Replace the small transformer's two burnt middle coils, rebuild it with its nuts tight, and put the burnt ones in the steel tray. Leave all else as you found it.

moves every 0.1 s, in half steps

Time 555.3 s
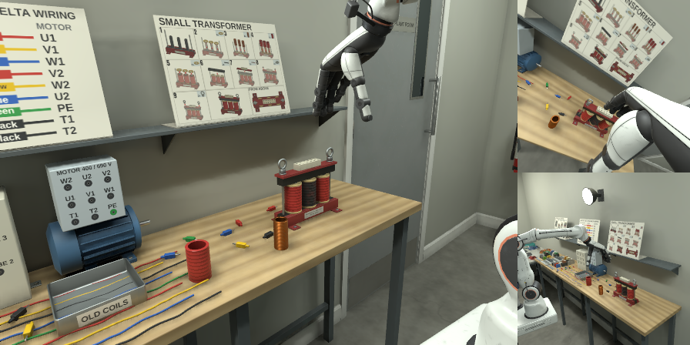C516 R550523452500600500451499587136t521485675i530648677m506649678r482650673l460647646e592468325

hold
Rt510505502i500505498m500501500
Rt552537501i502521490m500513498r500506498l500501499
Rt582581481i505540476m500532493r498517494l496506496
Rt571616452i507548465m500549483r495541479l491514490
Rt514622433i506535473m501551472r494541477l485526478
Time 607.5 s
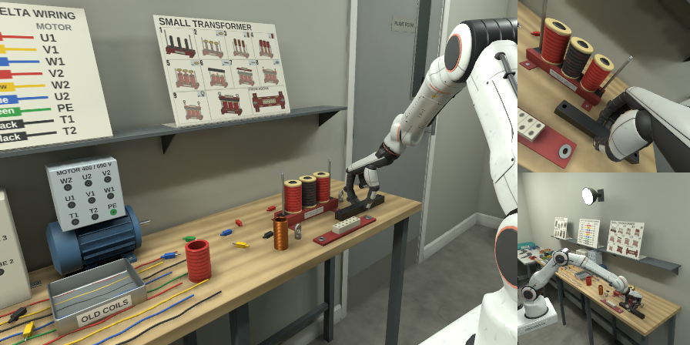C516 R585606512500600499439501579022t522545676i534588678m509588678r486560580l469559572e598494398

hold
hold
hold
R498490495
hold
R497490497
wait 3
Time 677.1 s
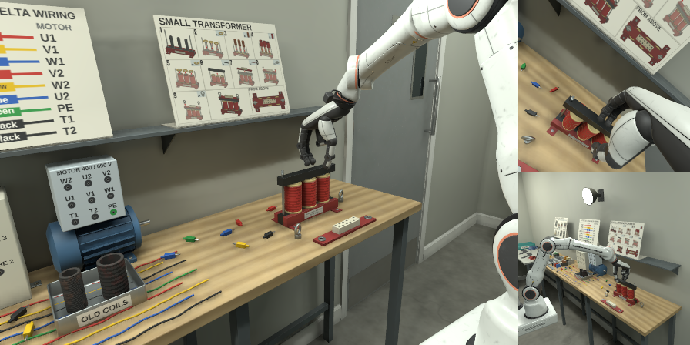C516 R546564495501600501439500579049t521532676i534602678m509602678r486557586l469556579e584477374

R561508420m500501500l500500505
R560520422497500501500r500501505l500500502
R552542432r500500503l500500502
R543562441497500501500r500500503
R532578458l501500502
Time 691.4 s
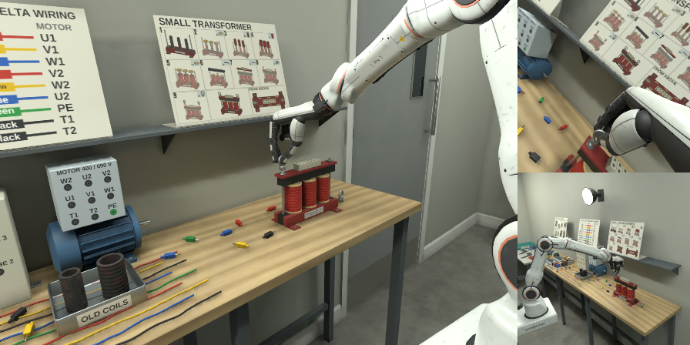C516 R515558490477596518423471557000t521554677i534573678m509572678r485559581l469559574e582474369

R501510498
R501506496
hold
hold
R498500499499502502500t501505499i500499499m500498499
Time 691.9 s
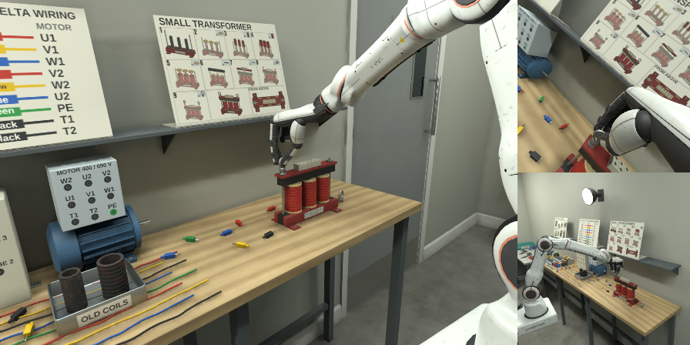C516 R515560490477596518423470557000t521554676i533572678m509572678r485559581l469559574e582475369

R498498499499506502500t500502500i500499500m500499500
Rt500499500i500501500m500501500
Ri500502500m500502500
Rt500499500i500503500m500502500
R501496498t500498500i500503500m500503500
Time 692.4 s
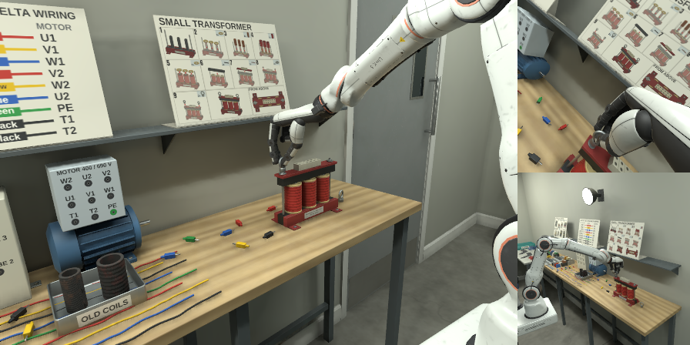C516 R515559490477595519425470559001t521552677i534574678m509574678r485559581l469559574e582474368

R501476498t501494500i500507500m500507500r500499502l500499502
R506456502t501488500i500514501m500514500l501498505
R527450518501500498500t501483499i500517501m500517500r500498509l500499505
R554462539499500497500t500487498i500512500l501498507
R573486556t500496499
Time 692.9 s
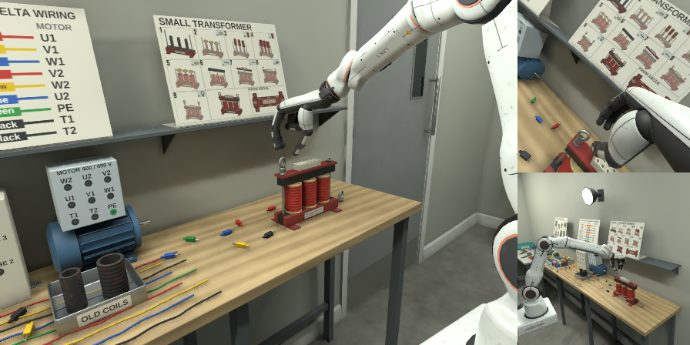C516 R523550496478596518424471559038t522533676i533592678m509592678r486557590l469556581e583474369

R581504563496500499500t500504500r500500503l501498504
R585512565t500507501r500500503l501500502
R584512562499500497500l501500502
R586510563499500497500
R586510563
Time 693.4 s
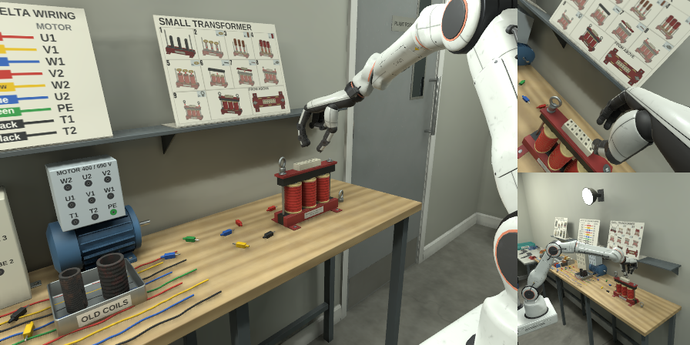C516 R546554514480597516423474559032t522539677i534593678m509593678r486557593l470556585e588483385

R584512562499500497500
R580516561499500497500
R576526559499500497500
R570540553
R557556544
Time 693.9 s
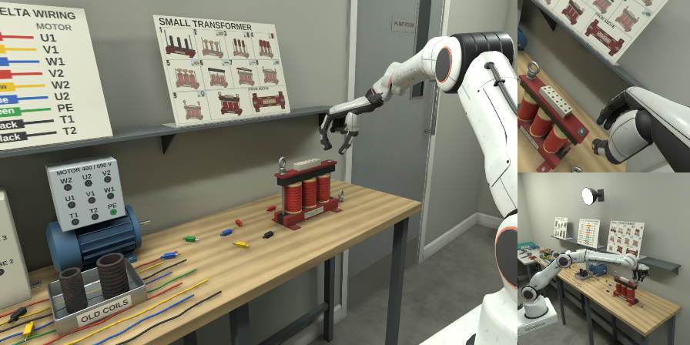C516 R567562530481597513423477559032t522540677i534593678m509593678r486557594l470556585e596499403

R542570532501500498500
R527580518
R514582509
R506582502
R501578498
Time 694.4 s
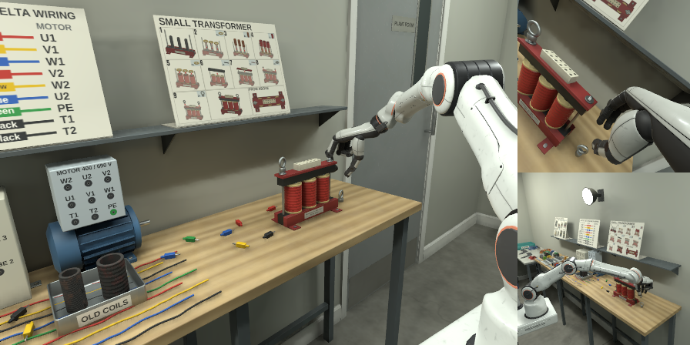C516 R572585535482597513422477559032t522540677i534593678m509593678r486557594l470556585e600510410

R499560497
R499540497
R499520496
hold
hold
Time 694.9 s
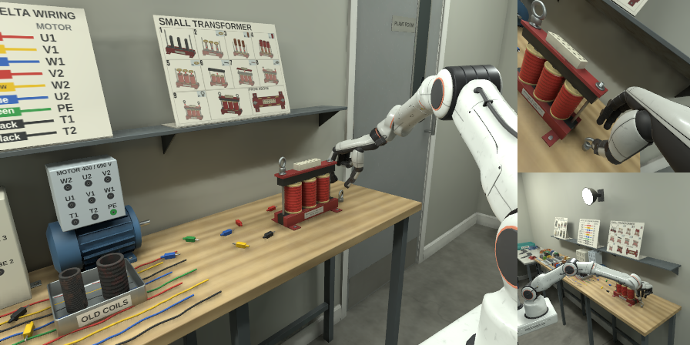C516 R572593535482597514422477559032t522540677i534593678m509593678r486557594l470556585e600512411

hold
R499520497500502500500t500503500i500497500m500497500
R499542497t500505500i500495500m500495500
R499552496t500505500m500495500
R501542496500502500500t499505500i500495500m500495500
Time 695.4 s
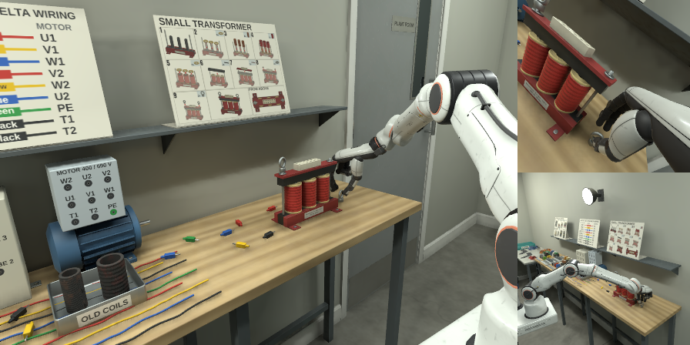C516 R572602535482597513423478560022t522544677i534588678m509588678r486557594l470556585e600515413

R501522498t499505500i500495500m500495500
Rt500505500i500495500m500495500
Rt500505500i500495500m500494500
R499498496t500505500i500495500m500494500
Rt500505500i500495500m500494500
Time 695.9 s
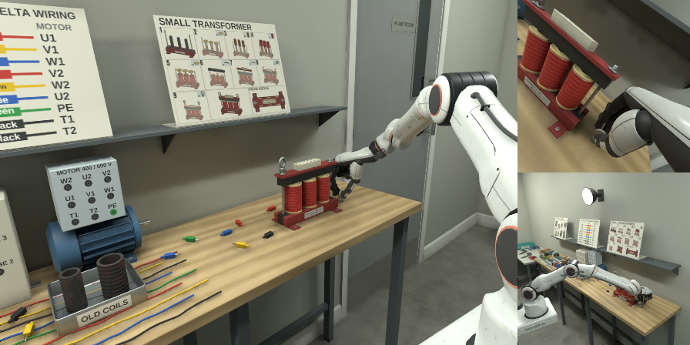C516 R572604535482597513423478560007t521552677i534580678m509579678r486557594l470556585e600515413

Rt500505500i500494500m500494500
Rt500505500i500494500m500495500
Rt500505500
Rt500503499i500499499m500498499
Rt500506497i499498498m499497497r500501497l500500497
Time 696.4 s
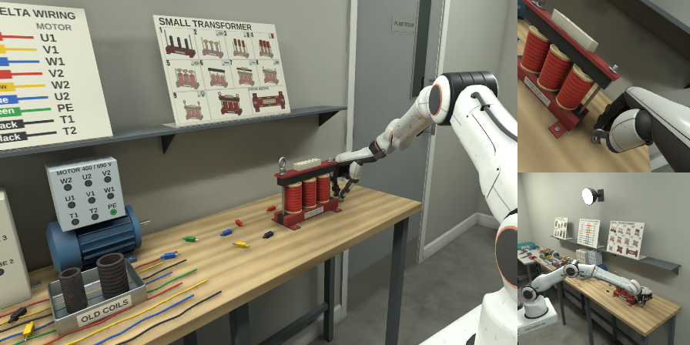C516 R572604535482597514424477560000t521556677i534576678m509575679r486557593l470556585e600515413

Rr500500496l501500496
Rt500507498i499496499m500496498r500500496
R499494497m500496499r500500496l501501496
R499484497
R501470498r500501496l501501497
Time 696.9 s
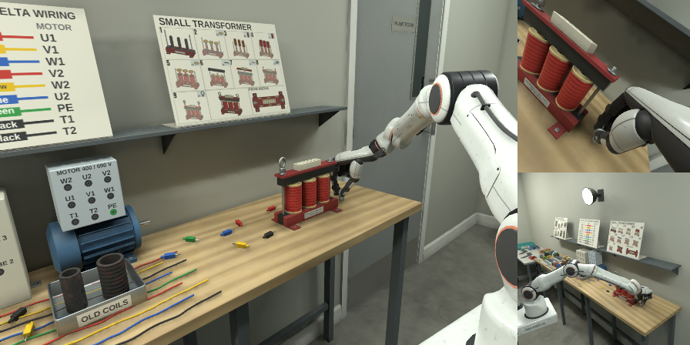C516 R572602535482597514423477560000t521557677i534575678m509575678r486557587l470557579e600515413

R501446498r500501496l500501497
R499424497
R499406497r500501497l500501497
R497400497
R492398493r499502498
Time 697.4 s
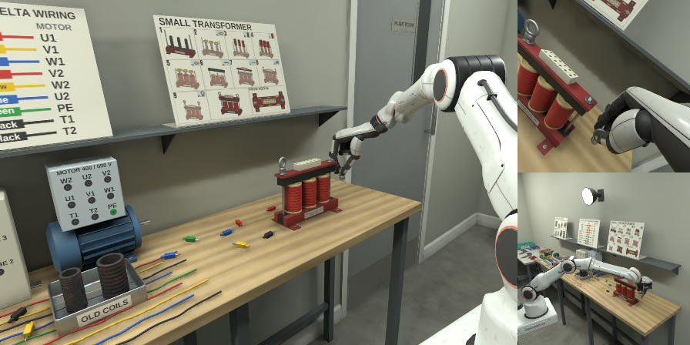C516 R572579534482597514424477560000t521557677i534575678m509574678r486559583l469558574e600508409

R488402487500498500500
R478402477501498503500
R469410468503498503500
R457420459502496505500
R452436455502496505500
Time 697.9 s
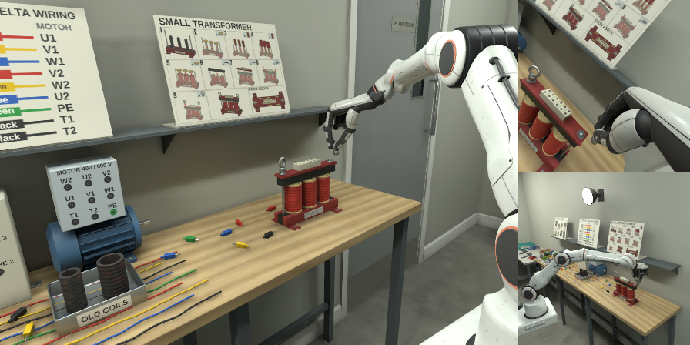C516 R564556527479596516423474558000t521557677i534575678m509574678r485560582l469558574e597497400

R463470461
R474498472501498503500
R486514486
R496512494499498502500
R501506498
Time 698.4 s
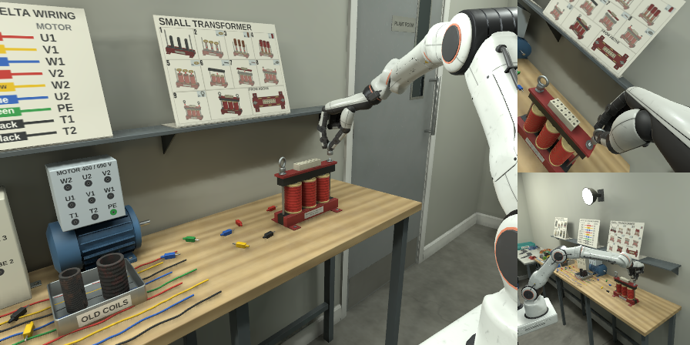C516 R559556522477596516423472557000t521557677i534575678m509574678r485560582l469558574e595491395

hold
hold
hold
R499502497
R498506499498502499500
R498508499
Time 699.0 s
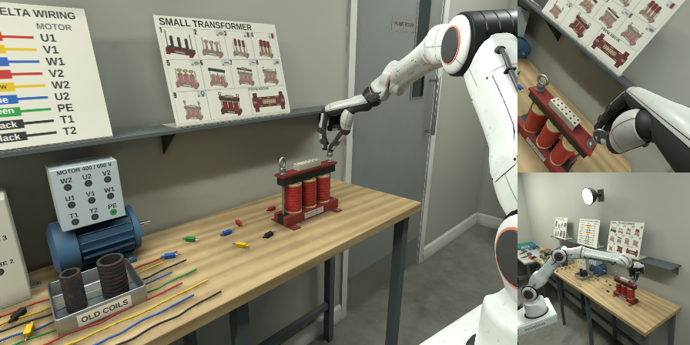C516 R559557523477596515423473558000t521557677i534575678m509574678r485560582l469558574e595492396

R498508499
R499510497
R499508497
R501504498
Rt501507498
hold
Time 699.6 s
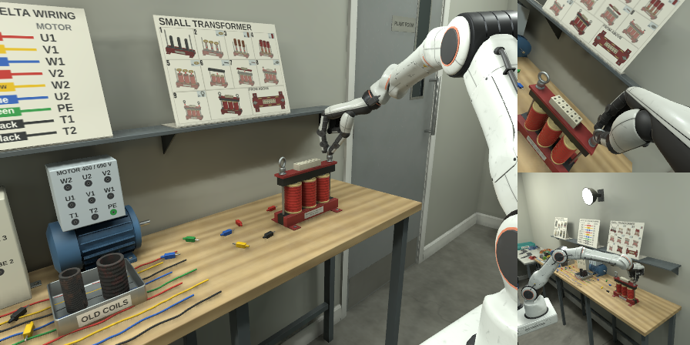C516 R559560523477596515423473558000t522556677i534574678m509574678r485560582l469558574e595492396

hold
R499500497498504499500t500503499i500499499m500498499
R499498497500508500500t499500500i500499500m500499500
Rt500499500i500501500m500501500
Rt500498500i500502500m500502500
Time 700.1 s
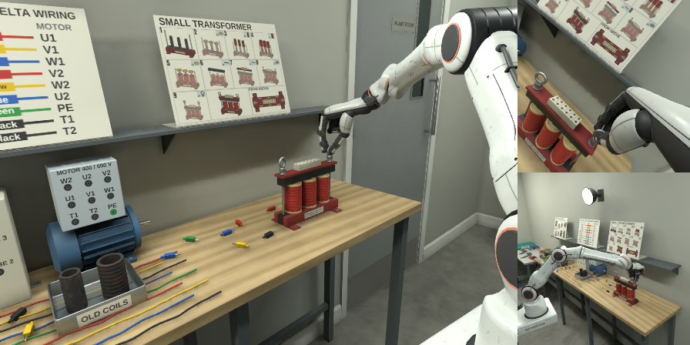C516 R559560523478596516425473560000t521555677i534575678m509575678r485560582l469558574e594491395

Rt500498500i500503500m500503500
R501496498t500497500i500504500m500503500
R501476498t500491500i500509500m500510500r500498503l500498503
R503454497499502497500t500484499i500514500m500514500r501496505l501497504
R515440486495508492500t500486499r500498509l501498507
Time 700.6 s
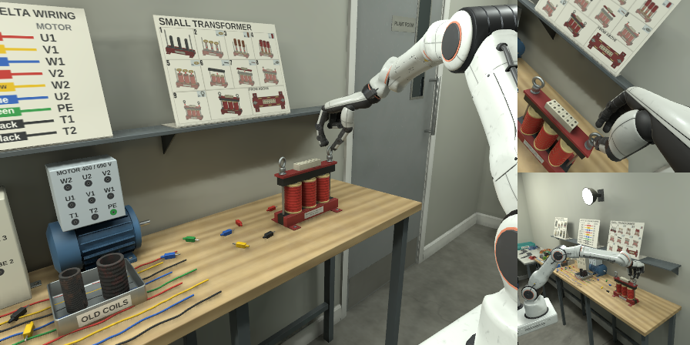C516 R559553522479597515426474562024t521543676i534587678m509588678r486557586l469556578e594490394

R530442475490514488500t500493499
R544456471486518485500t500501500r500501505l500501504
R549470469483520481500r500500503l500500503
R547482470483520481500t500503501
R542490473485518484500
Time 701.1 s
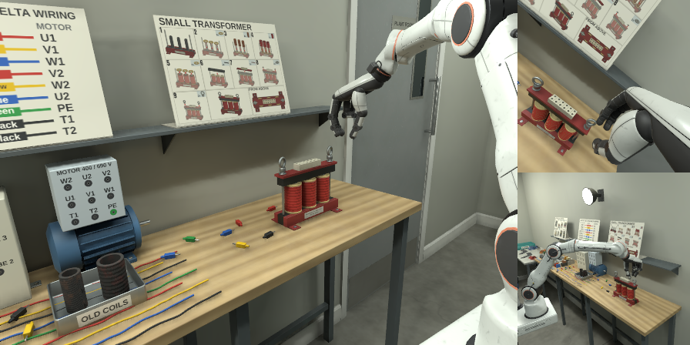C516 R572545515495600505435494576029t521541677i534591678m509591678r486557593l469555584e594485387

R528506480487512489500r500500501l501500501
R515520488492506493500
R506520494
hold
hold
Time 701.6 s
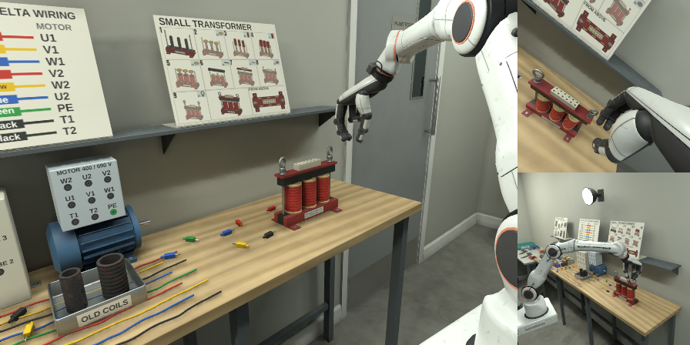C516 R576548512500600500439500579028t521542677i534591678m509591678r486557594l470555585e593484387

hold
Ri500501500
R499498497t521509499i501516502m500508502r500500502
Rt555533488i504556497m500540507r499500524l500499506
Rt569558467i504587479m500582498r495538568l495510541
Rt549576446i503588461m498598478r489612565l483559562
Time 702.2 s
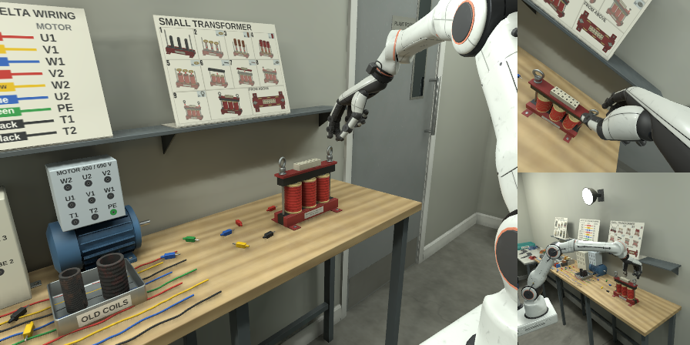C516 R575548512500600500439500579054t587583657i538664669m509653683r483571646l472559612e593484387

Rt504577438i500549470m497580463r491639521l468606536
Rt486550459i499520483m497543471r494607477l477601499
Rt489520483i500509491m499511491r500533483l490551484
Rt496500502i501501500m500485512r500504497l498512491
Rt496488515i503487512m500421531r503459523l500492506
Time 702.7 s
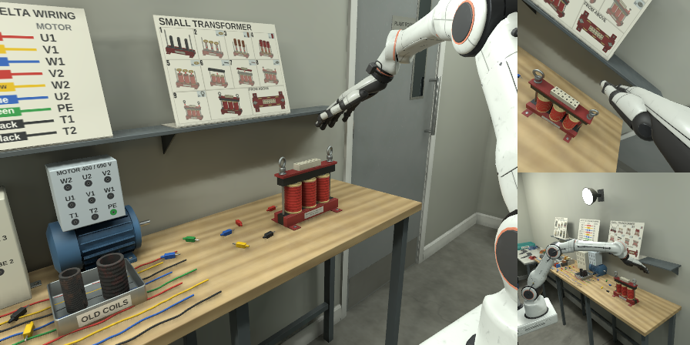C516 R575548512500600500439500579036t584643609i538699643m506700661r476693650l440663632e593484387

Rt484479523i503465527m501362494r507390510l512441517
Rt471473521i502462526m501370434r510363453l525395486
Rt470479512m500427416r507405416l525405442
Rt481488504i500487506m500484446r503470428l521455430
Rt491496502i500495502l508495461
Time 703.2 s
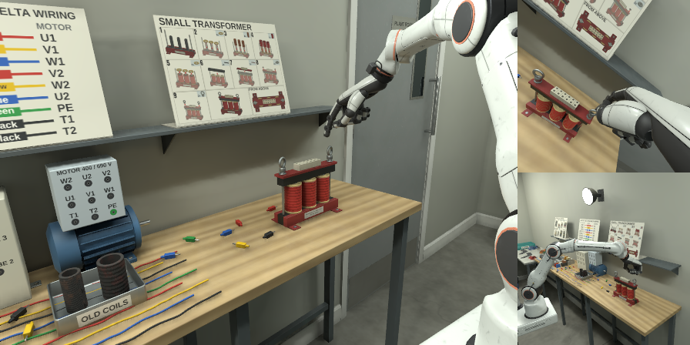C516 R575548512500600500439500579000t549613634i541657672m508556597r486553588l469552583e593484387

Rt498497500m500501492r500501493l500499491
R499502497r500501497l500500497
R494522494m500501496
R491544488r500500499
R491554488t499499501
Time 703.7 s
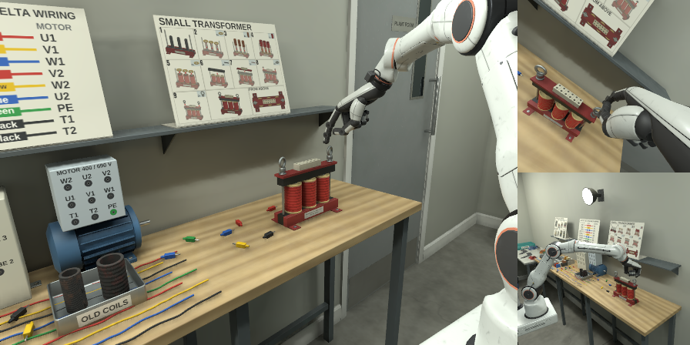C516 R574555511500600499439500579000t547611634i541656673m508557591r486554584l469553578e593484386

R496548492
R517528500
R538508501
R543498486
R536498466
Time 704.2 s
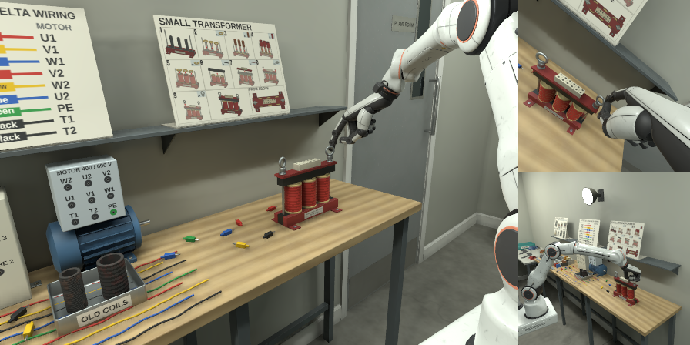C516 R581561510500600500439500579000t546611634i541660671m508557590r486553584l469553578e595484386

R509498452i499495502
R483498453i501495502
R458498470i502496501
R450500492
R457500519i503501499
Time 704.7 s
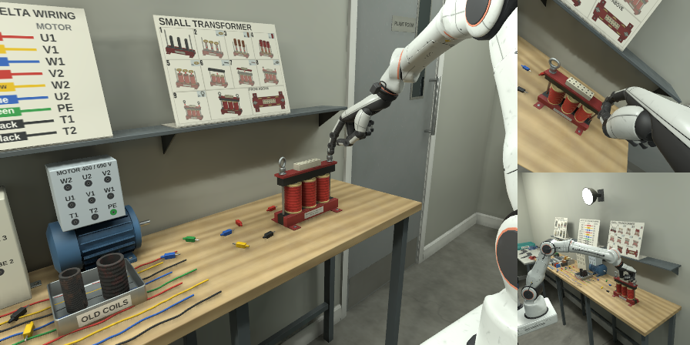C516 R574561503500600500439500579000t546610634i540650674m508557590r486553584l469553578e593479378

R471500539i502504498
R500500542
R528498535i500505498
R547496517i499506498
R551498495i497502500
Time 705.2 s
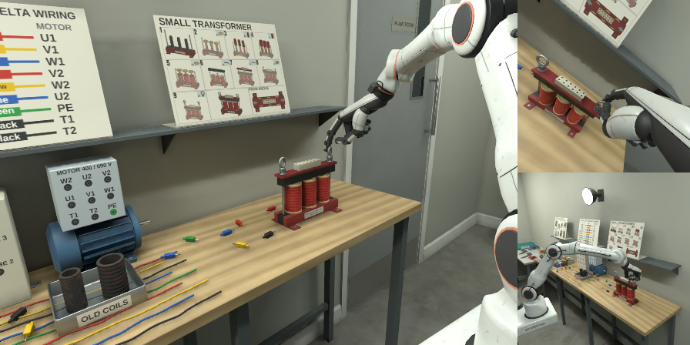C516 R578561511500600499438500578000t546610634i544660670m508557590r486553584l469553578e594484387

R539498467i496500501
R516498450i497498501
R485498452i499496502
R463498467i500494502
R450498491i502496502
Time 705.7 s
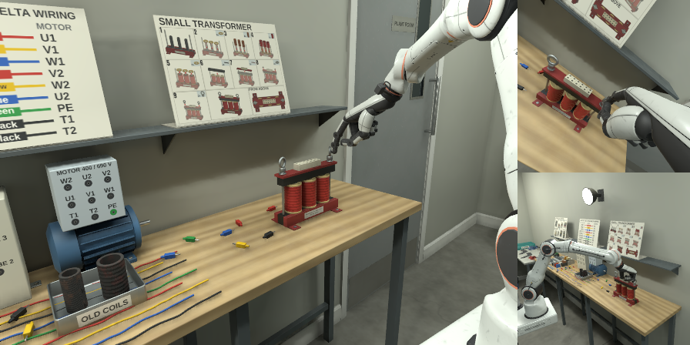C516 R577561503500600500440500580000t546610634i537654673m508557590r486553584l469553578e594479379

R452498510i503498501
R471498532i503502500
R495500543i504504499
R523500538
R543498522i500504498
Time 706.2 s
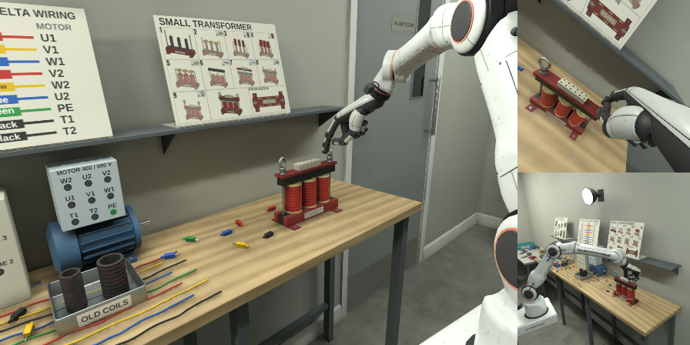C516 R575561511500600499438501578000t546610634i545656673m508557590r486553584l469553578e593484386

R551496495i498504498
R546498472i497501500
R521498454i496496502
R492498450
R467498463i500493502
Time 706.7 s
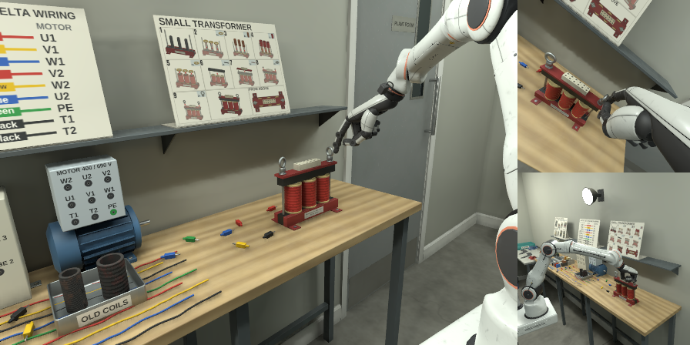C516 R580561504500600500439500580000t546610634i538657672m508557590r486553584l469553578e595480380

R452500485i502496501
R452500510
R465498532i503502500
R492500540i503504499
R518500538
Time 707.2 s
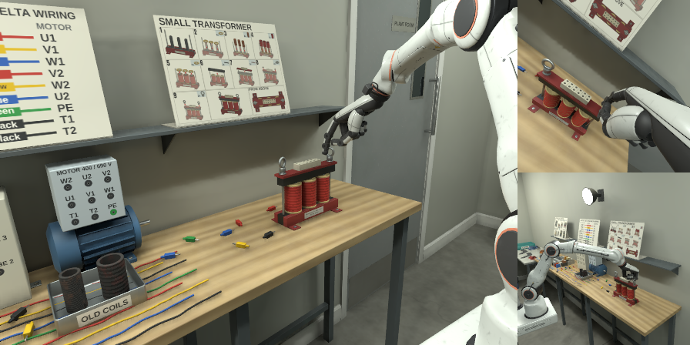C516 R573562509500600499438501579000t546610634i543652674m508557590r486553584l469553578e592482384

R541498523i500505498
R551496501502502501500i498505498
R545498476i496501500
R528498457i496496502
R498498453
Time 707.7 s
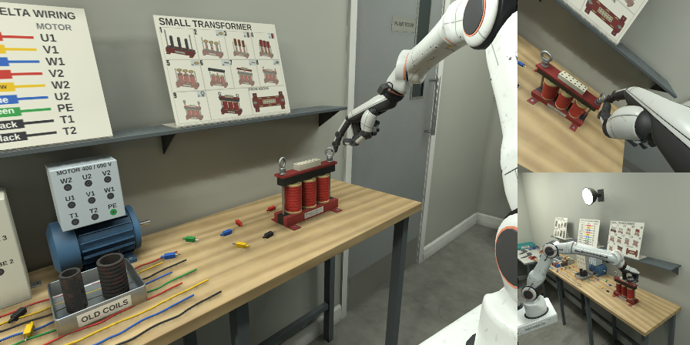C516 R582561506500600500439500579000t546610634i539660671m508557590r486553584l469553578e595482383

R470498459i500494502
R452500481i502496501
R448500503
R467498526i503501499
R490498541
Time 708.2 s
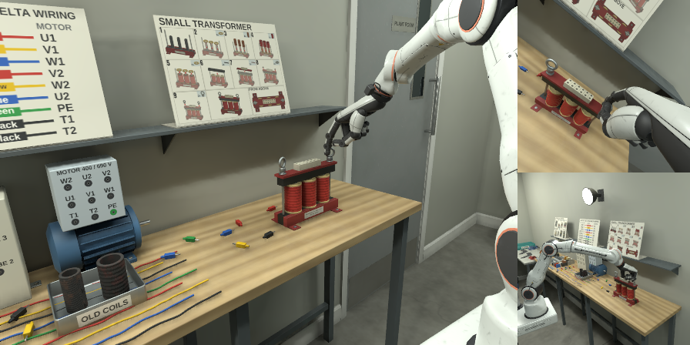C516 R573562507500600500439500579000t546610634i542650674m508557590r486553584l469553578e592480381

R506500536
R515498522
R524496511i498503499
R526496503i497502500
R522498497
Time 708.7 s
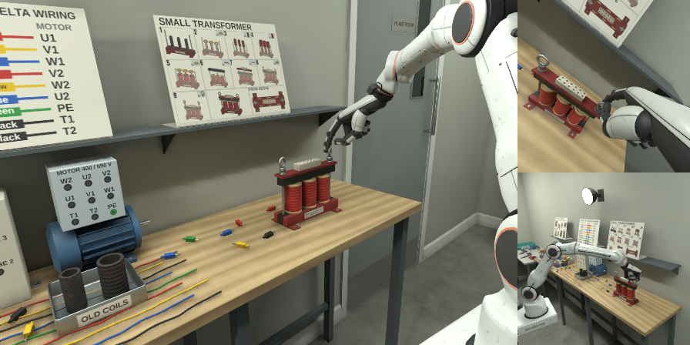C516 R576562511500600500438500578000t546610634i543659671m508557590r486553584l469553578e594484387

R517498495i496500501
R503498499i496497502
R490500505i497495502
R490500503i498495502
Ri500497501
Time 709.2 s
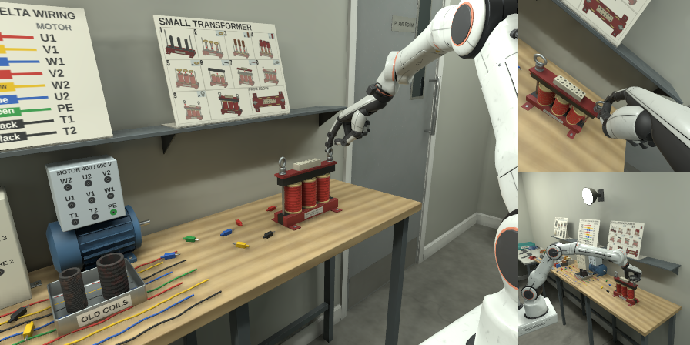C516 R576562512500600500439500579000t546610634i539656672m508557590r486553584l469553578e594485387

Ri501499500
Ri502500500
R501494498i502500500
R501474498
R496452494
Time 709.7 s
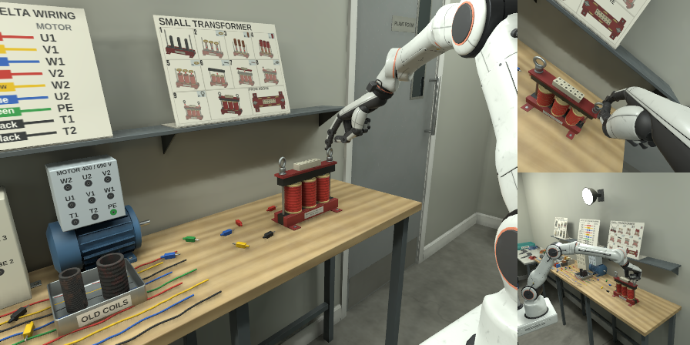C516 R576558512500600500439500579000t546610634i541656672m508557590r486553584l469553578e594484387

R476444479
R452452463
R432468448
R420486437
R414492433
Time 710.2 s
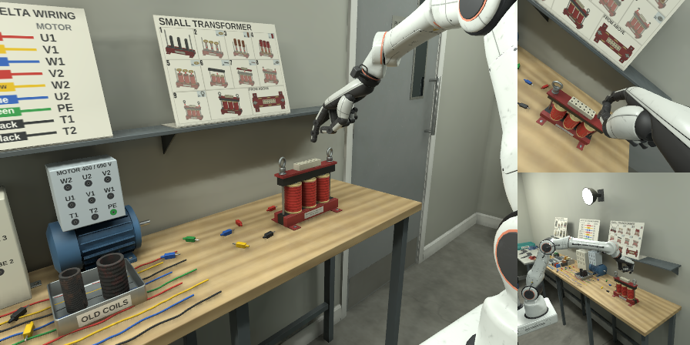C516 R560550500500600500439500579000t546610634i541656672m508557590r486553584l469553578e589477376

R413490435
R414490433
R416492433
R422494438
R432500448
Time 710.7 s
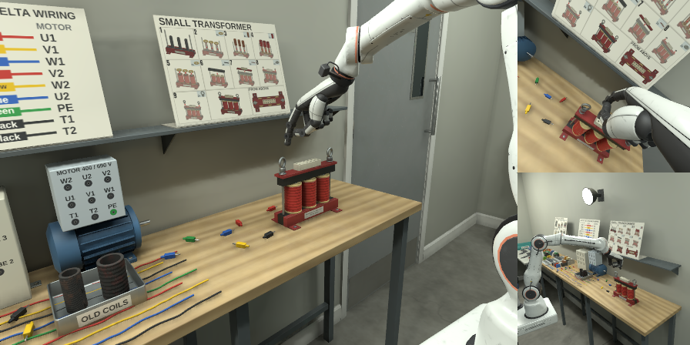C516 R537548483500600500439500579000t546610634i541656672m508557590r486553584l469553578e585471361

R455514465
R479524482
R495518492
hold
hold
R503498499
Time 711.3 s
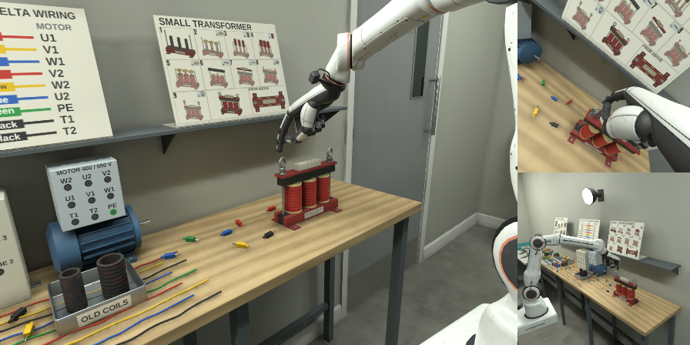C516 R532552479500600500439500579000t546610634i541656672m508557590r486553584l469553578e584471358

hold
hold
R503500499
hold
hold
hold
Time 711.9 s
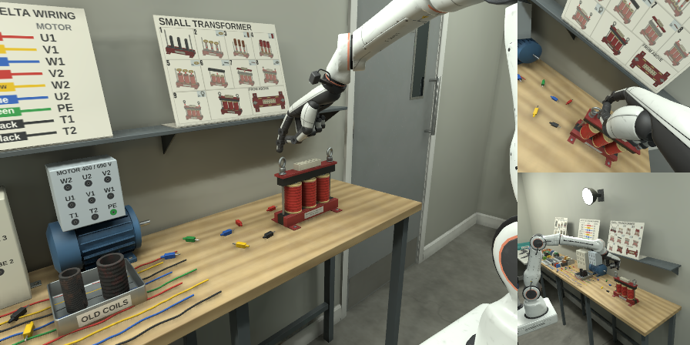C516 R533552479500600500439500579000t546610634i541656672m508557590r486553584l469553578e584471358

R496514494
R491530488
R491538488
R499532496
R519520500500502500500
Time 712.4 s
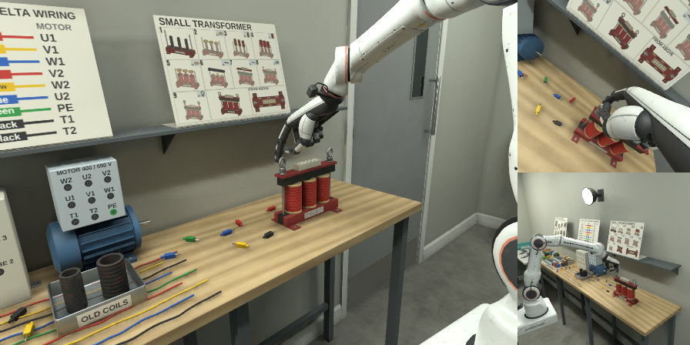C516 R531560478500600500439500579000t546610634i541656672m508557590r486553584l469553578e583471359

R538506501500506500500
R541498485502506501500
R533498463500506500500
R508498450500506500500i499495502
R480498450500504500500i500495502
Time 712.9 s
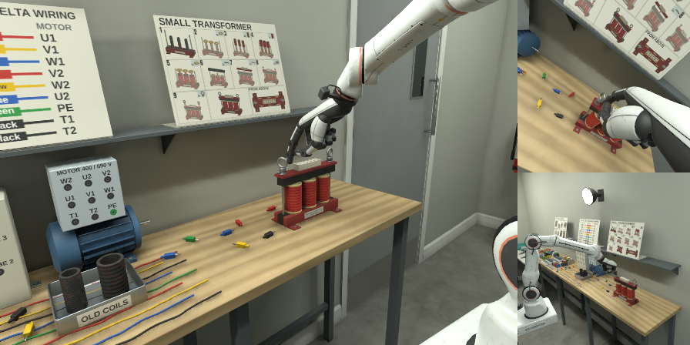C516 R538561471499600500444499583000t546610634i539656672m508557590r486553584l469553578e586469352

R457500465499504497500i501496501
R446500489499504497500i503498500
R454500515498504499500
R470498536500504500500
R498498540500504500500i502504499
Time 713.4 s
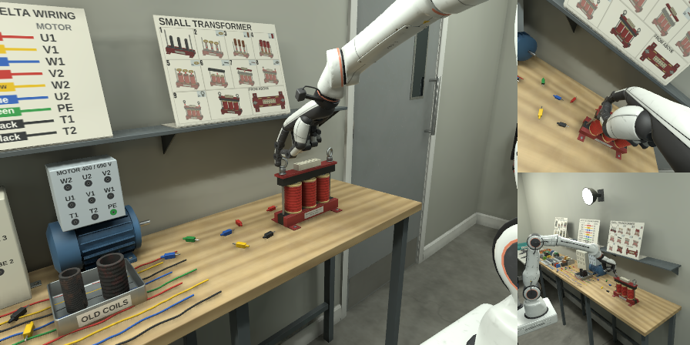C516 R528561473500600500448500585000t546610634i542650674m508557590r486553584l469553578e583470353

R524498534500504500500i501505499
R542498513501506503500i499506498
R550498492502508501500i498505499
R537498467502508501500i496501500
R516500449500508500500i496497502
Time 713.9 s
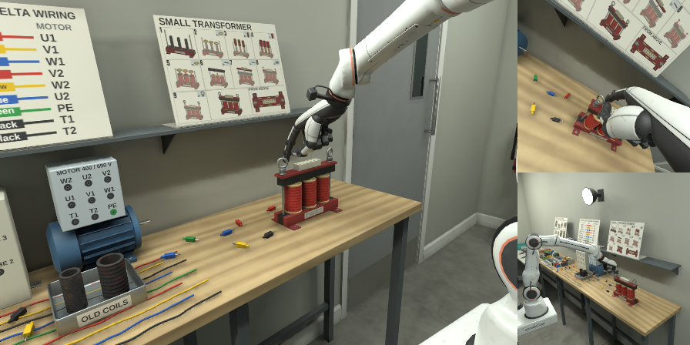C516 R536561472499600500453499588000t546610634i541662670m508557590r486553584l469553578e585469352

R486500450500506500500
R462498463500504500500i500495502
R449500488499504497500i502497501
R450500510499504497500i503498500
R468500531500502500500i504500500
